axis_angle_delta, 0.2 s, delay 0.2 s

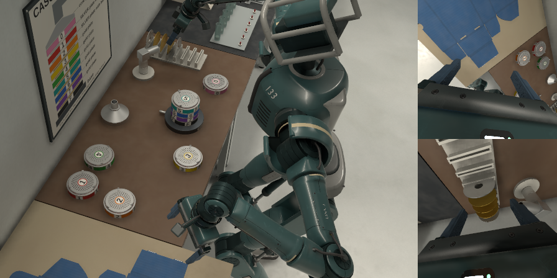R 421 -526 879, 38 -11 -92, 27 96 0, 94. L 335 447 1014, 36 -8 -93, 45 -86 25, 110. Base. Camera 344 1127 2141, -4 -67 -74, -100 -3 9

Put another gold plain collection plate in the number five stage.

right position: 0.2 -1.2 -3.8; rotation: 0.94 0.33 0.01 0.5
left position: 0.0 0.0 0.0
